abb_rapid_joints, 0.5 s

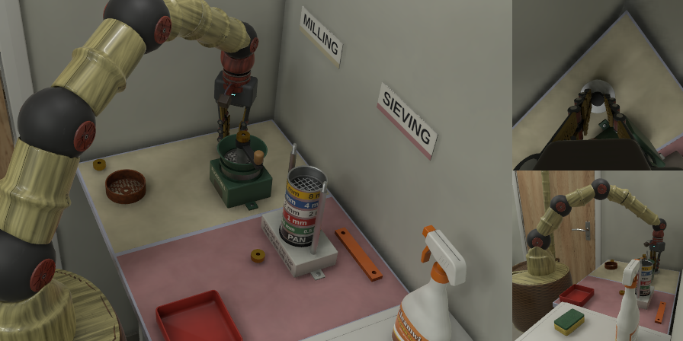R joints -31 36 22 67 0 55 -13, 642 362 34, -1 0 -100, 69 -72 0, 26. Torso joints 122. Camera -75 -809 1088, 43 64 -64, 86 -51 7
MoveAbsJ [-30.5,36.0,21.7,67.0,0.1,55.3,-13.1], vmax, fine, tool0;
g_MoveTo 26.3;
Set_torso [122.1];

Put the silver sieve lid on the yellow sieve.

MoveAbsJ [-30.4,34.3,20.8,67.2,0.1,57.7,-13.2], vmax, fine, tool0;
g_MoveTo 22.3;
